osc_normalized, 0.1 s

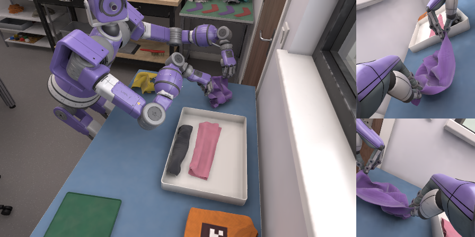R 527 87 90, 29 14 -95, 96 -6 28, 0, tips 13 41 125, 22 49 125, 3 49 126, -13 47 121. L 605 258 79, 6 -9 -99, -44 89 -11, 0, tips 14 -38 125, 21 -48 125, 4 -47 125, -12 -47 122. Base. Camera 579 -829 762, -15 71 -69, 97 23 3

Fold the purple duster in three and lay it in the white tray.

[0.005, -0.016, 0.010, -0.001, -0.007, 0.007, 1.00, 0.000, 0.000, 0.000, 0.000, 0.000, 0.000, 0.000, 0.000, 0.000, 0.000, 0.000, 0.000, -0.014, -0.009, 0.012, -0.006, -0.001, 0.042, 1.00, 0.000, 0.000, 0.000, 0.000, 0.000, 0.000, 0.000, 0.000, 0.000, 0.000, 0.000, 0.000, 0.000, 0.000, 0.000]
